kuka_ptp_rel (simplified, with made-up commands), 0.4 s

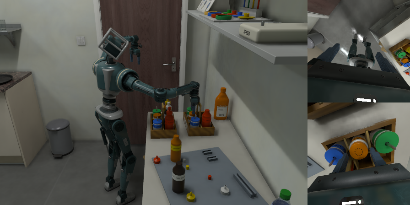R joints 50 78 -46 79 81 -93 -143, 417 -564 147, 0 -1 -100, 63 77 0, 65. L joints 135 36 -96 108 131 -98 74, 334 114 415, 0 0 -100, 0 -100 0, 110. Torso joints 497. Base. Camera -856 -1738 982, 55 73 -41, 80 -61 -1

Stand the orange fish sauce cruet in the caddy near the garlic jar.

R: PTP_REL {A1 0.59, A2 9.05, A3 2.68, A4 3.73, A5 5.56, A6 -3.86, A7 1.99}
